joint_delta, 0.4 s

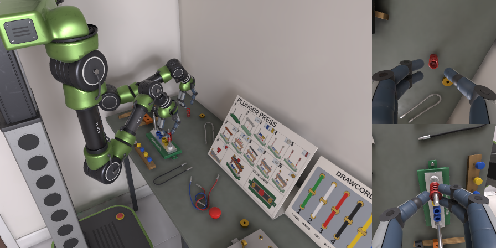R joints -28 -7 132 -18 -90 -158, 407 -88 898, -3 -3 -100, -100 0 3, 11, tips 0 -14 145, 12 15 146, -12 12 146. L joints -11 19 92 -15 -74 -159, 633 139 858, 0 0 -100, 98 18 0, 33, tips 0 26 146, 12 -25 147, -12 -24 147. Torso joints 594. Base. Camera -43 -1072 1679, 39 72 -57, 87 -50 -4

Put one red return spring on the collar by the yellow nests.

R502476465500558517489t500508497i500493497m500493497 L500500500500500500499t500500500i500500500m500500500 B500500500
